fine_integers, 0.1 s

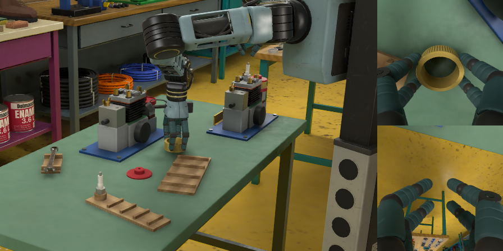R 548 -247 220, 16 -25 -96, 84 54 0, 19, tips 19 -18 131, 19 17 131, -19 17 131, -19 -17 131. L 382 263 29, 0 0 -100, 86 -50 0, 48, tips 19 32 131, 19 -32 131, -19 -33 131, -19 33 131. Base. Camera -837 1414 648, 67 -67 -32, -69 -72 3
54774,-24671,21966,13796,25185,-2124,1869,1860,-1778,13098,1857,1711,13096,-1857,1726,13074,-1857,-1692,13126,38184,26298,2890,27244,15638,61,4849,1860,3223,13112,1857,-3246,13087,-1857,-3271,13119,-1857,3281,13111,0,0,0

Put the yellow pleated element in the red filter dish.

54754,-24683,21973,13797,25187,-2118,1841,1861,-1784,13095,1857,1658,13100,-1857,1736,13069,-1857,-1712,13135,38402,26242,6836,27209,15696,48,3349,1847,2647,13027,1857,-2390,12952,-1857,-2290,12987,-1857,2370,13005,-5,1,-2
